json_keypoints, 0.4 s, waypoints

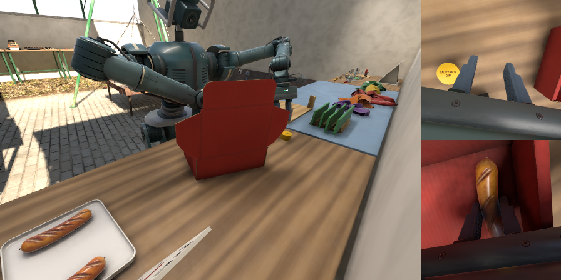R 412 -133 19, 25 -7 -97, -28 -96 0, 26. L 477 209 128, 35 -10 -93, -28 -96 0, 40. Base. Camera 874 -466 398, -70 55 -46, 60 80 3
{"right": {"points": [383.1, -123.8, 134.8, 418.8, -110.3, 18.7, 406.1, -154.9, 18.9]}, "left": {"points": [434.4, 221.5, 239.6, 468.4, 180.6, 127.9, 485.2, 238.4, 128.1]}, "base": [0.0, 0.0, 0.000]}

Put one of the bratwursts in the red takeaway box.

{"right": {"points": [383.1, -124.8, 134.3, 420.7, -105.0, 18.2, 404.4, -162.1, 18.4]}, "left": {"points": [434.5, 221.2, 239.8, 468.5, 180.3, 128.1, 485.4, 238.2, 128.3]}, "base": [0.1, -0.1, 0.001]}
